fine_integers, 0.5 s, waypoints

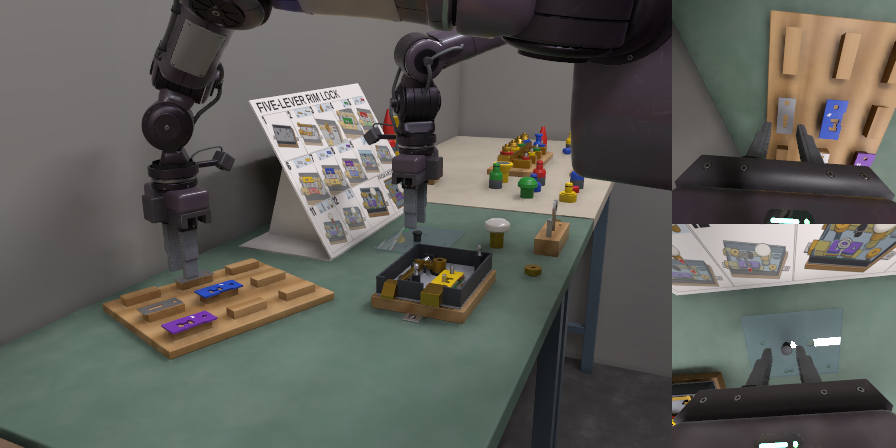R 539 -96 897, 0 0 -100, 38 -92 0, 34. L 605 328 895, 0 0 -100, -100 -3 0, 35. Base. Camera -214 708 1208, 74 -61 -28, -64 -77 -2
53862,-9555,89721,30787,6155,5,3385,60544,32804,89517,-22514,21900,-21,3547,0,0,0

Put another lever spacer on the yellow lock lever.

53861,-9539,89710,30789,6155,1,3385,60476,32815,88399,-22502,21905,-25,3547,-8,3,1
